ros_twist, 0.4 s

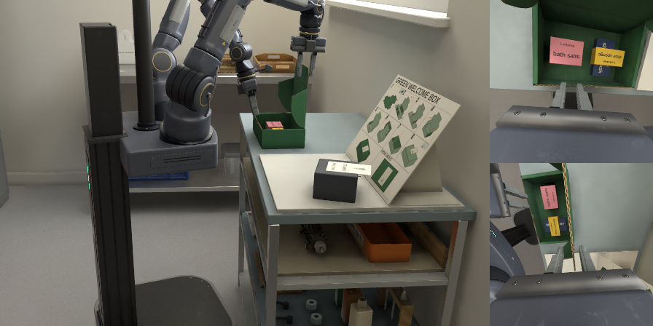R 514 -41 256, -4 1 -100, 96 -27 -4, 30. L 396 108 91, 18 -23 -96, -27 -95 18, 20. Base. Camera -332 -1600 554, 35 87 -34, 93 -37 2

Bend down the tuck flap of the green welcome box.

right_twist: {linear: {x: 0.001, y: 0.001, z: 0.001}, angular: {x: 0.00, y: 0.00, z: 0.00}}
right_gripper: {position: 0.002}
left_twist: {linear: {x: 0.000, y: 0.000, z: 0.001}, angular: {x: 0.00, y: 0.00, z: 0.00}}
left_gripper: {position: 0.002}
cmd_vel: {linear: {x: 0.000, y: 0.000}, angular: {z: 0.000}}
